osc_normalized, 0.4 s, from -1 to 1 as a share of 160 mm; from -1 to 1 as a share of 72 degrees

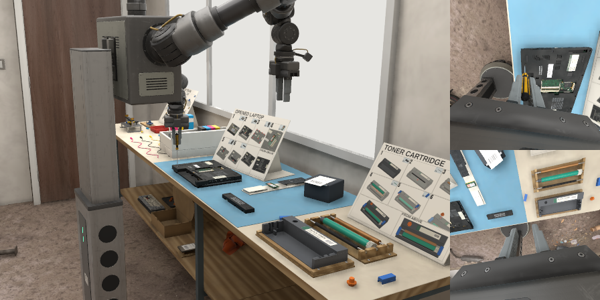R 449 -290 1241, 0 0 -100, -1 -100 0, 30. L 364 422 956, 0 0 -100, 96 -29 0, 14. Base. Camera -498 -1609 1457, 47 85 -24, 88 -48 0

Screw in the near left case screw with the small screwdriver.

[0.000, 0.000, 0.000, 0.000, 0.000, 0.000, 0.46, 0.013, 0.004, -0.004, -0.001, 0.002, 0.684, 1.00, 0.000, 0.000, 0.000]
